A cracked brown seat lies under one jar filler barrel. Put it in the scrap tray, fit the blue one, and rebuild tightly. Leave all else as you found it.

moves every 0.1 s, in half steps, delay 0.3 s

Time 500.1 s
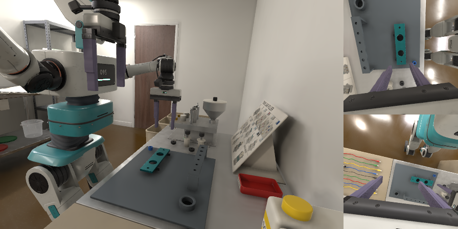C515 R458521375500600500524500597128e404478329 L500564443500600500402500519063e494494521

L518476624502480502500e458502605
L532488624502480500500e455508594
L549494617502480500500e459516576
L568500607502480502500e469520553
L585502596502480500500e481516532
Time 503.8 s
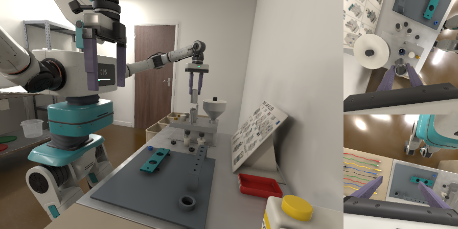C515 R458521375500600500524500597128e404477329 L537535508500600500401500484041e481491552

L463532386500522502500e527492444
L476560393500522502500e532508443
L480584410498522502500e531524453
L485602430498522500500e527536466
L487616451498522500500e526550476
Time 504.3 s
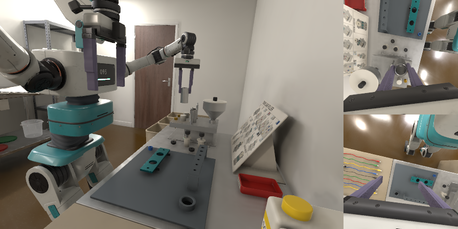C515 R458521375500600500524500597128e404478329 L522537479500600501400500505041e486486540

L489624467498522500500e526564484
L492624477498520500500e519560492
L493616487500514500500
L496594496500508500500
L498564498
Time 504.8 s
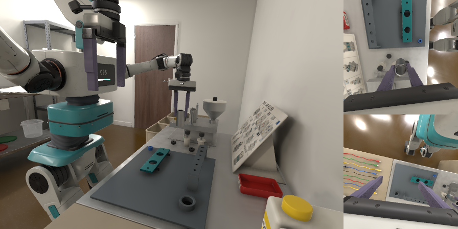C515 R458521375500600500524500597128e404477329 L518568463500600500403500526041e493500534

L500536500500502500500
L500514500
hold
hold
L498506502
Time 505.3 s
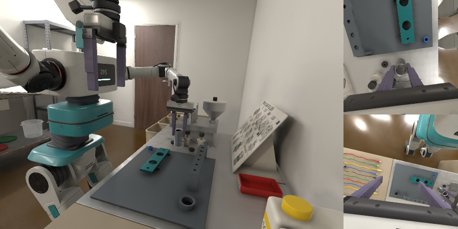C515 R458521375500600500524500597128e404478329 L517587462500600500405500531041e494507532

L500516502
L500520500
L500516500
L500508500
hold
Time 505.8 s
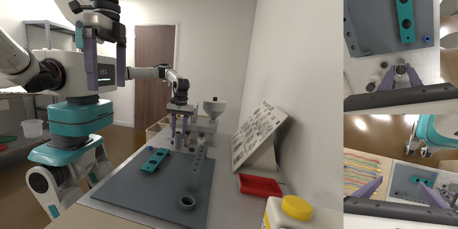C515 R458521375500600500524500597128e404478329 L517591462500600500405500531041e495509532

hold
L500500500500500500511
hold
hold
hold
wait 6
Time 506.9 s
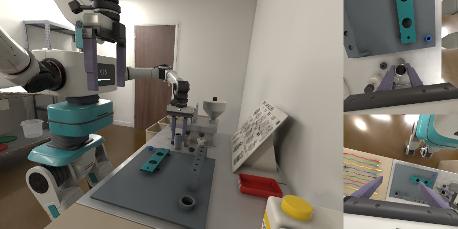C515 R458521375500600500524500597128e404478329 L517592462500600500405500531045e495509532

L500498500
L500480500
L500460500
L500442502
L501428506500496500500
L508408523500490500500
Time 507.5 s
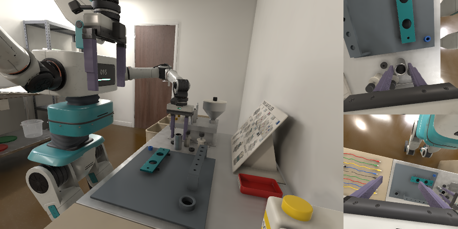C515 R458521375500600500524500597128e404478329 L517587462500600500405500531052e494507533

L510396543500484502500e479452534
L504406569500478502500e469456555
L495424592500474500500
L490444610500474500500
L493458618502476502500
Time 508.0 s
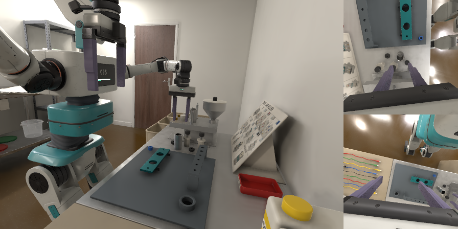C515 R458521375500600500524500597128e404477329 L518563472500600500402500520052e489497541

L519472614502476502500
L552482605502474500500
L584492590502474500500
L599504574502474500500e514498483
L598530566502476500500
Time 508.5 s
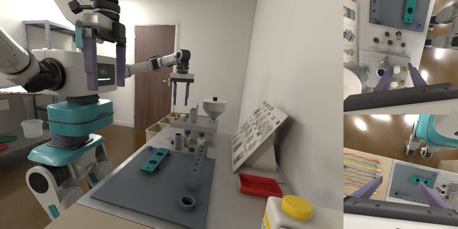C515 R458521375500600500524500597128e404477329 L523552502500600499400500496052e477497561

L585556562502478498500
L554580545502482498500
L526588527502488498500
L509572511
L502548502
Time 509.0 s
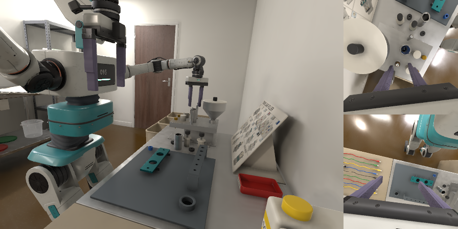C515 R458521375500600500524500597128e404478329 L545562519499600499403499474052e481501557

L500524500
L500508500
L500502500
hold
hold
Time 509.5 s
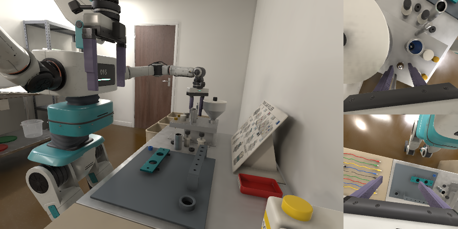C515 R458521375500600500524500597128e404478329 L546573520500600500404500472052e481506558

hold
L500500500500500500460
L500500500500500500460
L500500500500500500460
hold
L500500500500500500469
hold
L500488500
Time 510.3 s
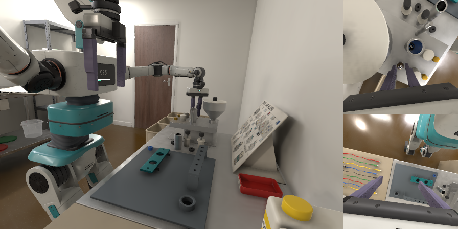C515 R458521375500600500524500597128e404478329 L546574520500600500404500472015e481506558

L500470500
L500452498
L500442498
L489434489e499470494
L473428469500504500500e496468496
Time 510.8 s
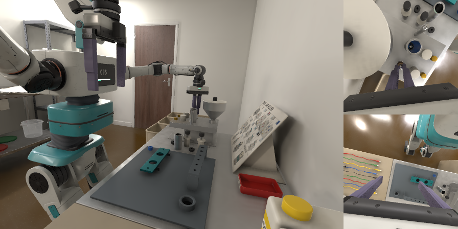C515 R458521375500600500524500597128e404478329 L546568520500600500404500472014e481504558

L451434445500510500500e494470497
L431450423500516502500
L418468410500518502500
L415480406500520502500
L413490403500522502500
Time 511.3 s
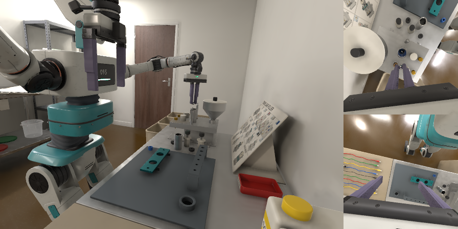C515 R458521375500600500524500597128e404478329 L536550509500600500402500479014e480496557

L413496401500520502500e513480471
L413502401498520502500e515478465
L413510403498522502500
L415522404498522502500
L417538406498520502500
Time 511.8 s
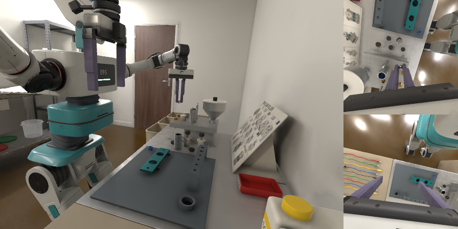C515 R458521375500600500524500597128e405478329 L512548483501600501400501498014e482491551

L422556412498520502500
L431576423498520502500e528510434
L444596436498520502500
L456612452498522502500
L471616467498518502500
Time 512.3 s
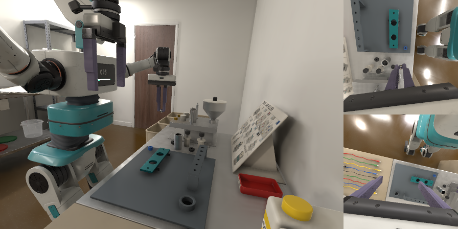C515 R458521375500600500524500597128e404478329 L490560459500600501402500518014e490491534

L484608480498510502500
L491588491498506500500
L496560498
L500534500
L500514500
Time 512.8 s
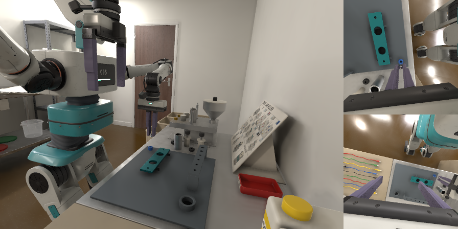C515 R458521375500600500524500597128e404478329 L483588451499600500405499531014e496504523

hold
L500500500
hold
L500506500
L500516500
L502522500
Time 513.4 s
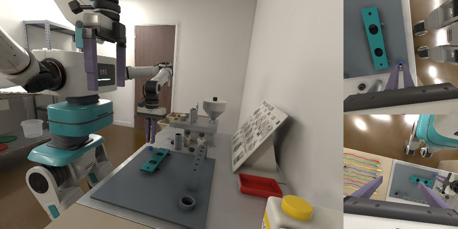C515 R458521375500600500524500597128e404478329 L482593451500600500405500531014e496506523

L500520500
L500514500500502500500
hold
L500502500
hold
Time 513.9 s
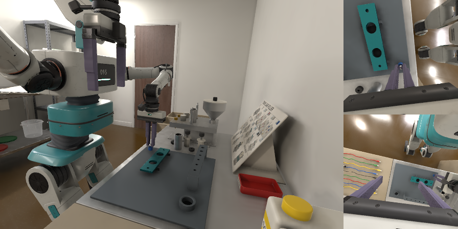C515 R458521375500600500524500597128e404478329 L483597451500600500405500532014e497509522

hold
L500500500500500500522
hold
hold
hold
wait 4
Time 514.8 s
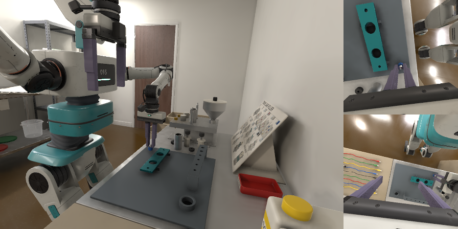C515 R458521375500600500524500597128e404478329 L483598451500600500405500532036e497509522

L500490500e498484498
L500470500e498476504
L504444502500498500500
L507418509500494500500
L516402518500490500500
L527396529500486500500
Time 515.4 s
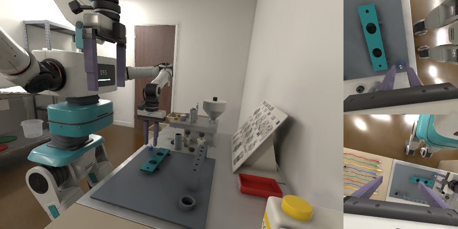C515 R458521375500600500524500597128e404477329 L483593452500600500405500532036e496505523

L540402544500484502500
L553412559502482502500
L562424568502482500500e468474561
L567438575502482500500e468482559
L573452581502482500500
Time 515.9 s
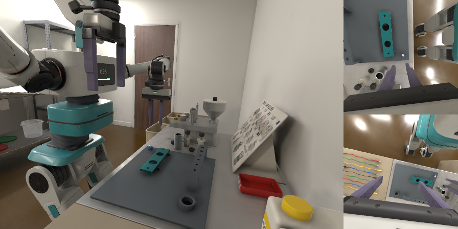C515 R458521375500600500524500597128e404477329 L490567460500600499402500520036e490494537

L578464586502482500500
L580474588502482498500
L580482588502482498500
L580488590502480500500
L582494590502480500500e486504521
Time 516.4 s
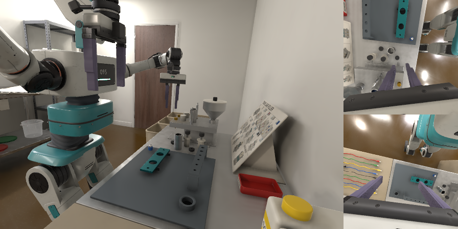C515 R458521375500600500524500597128e404478329 L510552481499600499400499503036e483493552

L582502588502482498500
L580512588502482498500
L572536583502482498500
L564566570502482498500
L547586551502486498500
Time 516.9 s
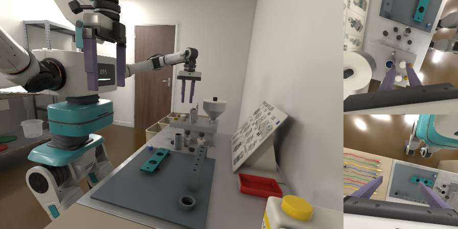C515 R458521375500600500524500597128e404477329 L533550506499600499401499485036e480496557

L529592529500492496500
L515582513500496496500
L506560503
L500534498
hold
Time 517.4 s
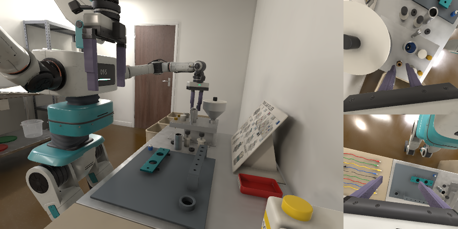C515 R458521375500600500524500597128e404477329 L546569520499600499404499472036e481505558

L500502500
hold
hold
hold
L500500500500500500464
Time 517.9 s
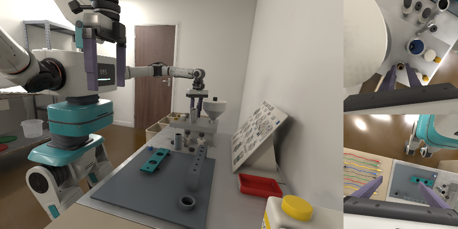C515 R458521375500600500524500597128e404477329 L546576520500600500404500472036e481506559

hold
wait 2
L500496498
L500480498
L500460500e500478496
L500442500500502500500
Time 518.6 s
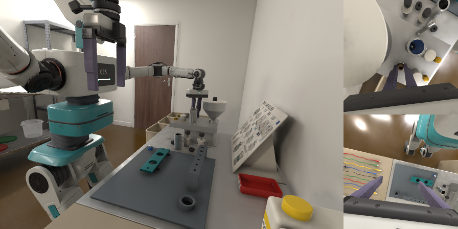C515 R458521375500600500524500597128e404477329 L546576520500600500404500472021e481506559

L500428500500508500500
L498408498500520500500
L496390496502532502500
L495380491502540502500
L491378485500542500500
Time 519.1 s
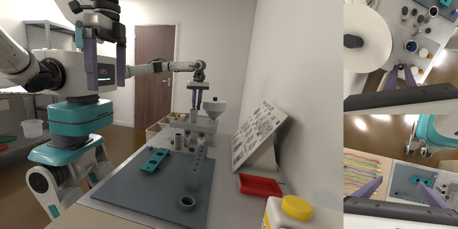C515 R458521375500600500524500597128e404477329 L546558520500600499402500480021e481499557

L484388474500540500500e499446468
L476404462502538500500e495438465
L465444444502532500500e488448477
L460486436500526500500e493470489
L469512449500516502500
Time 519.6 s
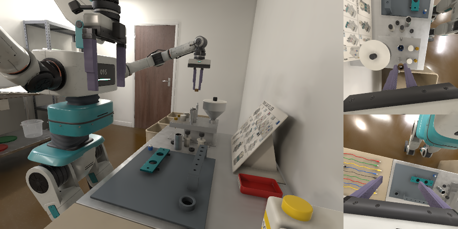C515 R458521375500600500524500597128e404477329 L542527514500600500402500518021e481485549

L481522468498508502500
L491518485
hold
hold
hold
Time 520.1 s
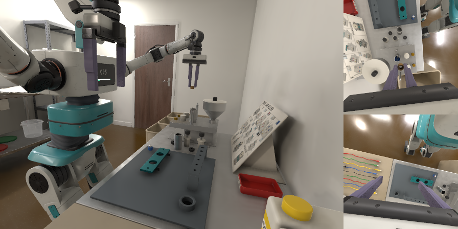C515 R458521375500600500524500597128e404477329 L535528503500600500405500532021e480483549

B499500498
B499500491
B499500482
B499500472
L500500498 B499500463
R498500500 L500500498 B498500455
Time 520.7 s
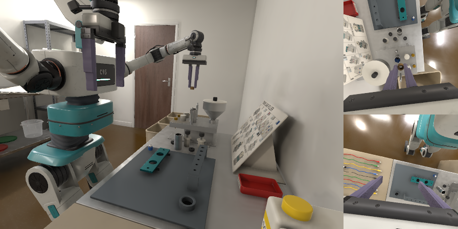C515 R456521374500600500526500597128e401478329 L536528500500600500406500533021e482483546

B497500448
L500498498 B497500441
R498500498 B497500434
L500500498 B497500429
B497501426
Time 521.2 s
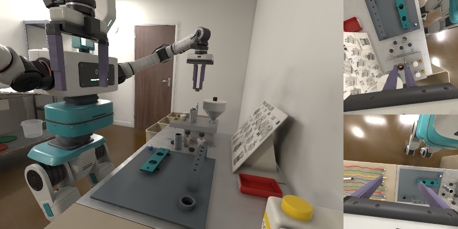C515 R441521365500600500542500591128e376478330 L540528476499600500412500548021e496483529

B497501424
L500500500 B497500422
B497500421
B497500421
B496500423
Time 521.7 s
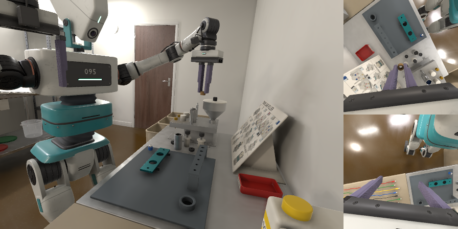C515 R411521356500600500565500576128e339478340 L538528435499600500429499571021e511483497

B496500427
B497500431
B498500436
B498500442
B498501449
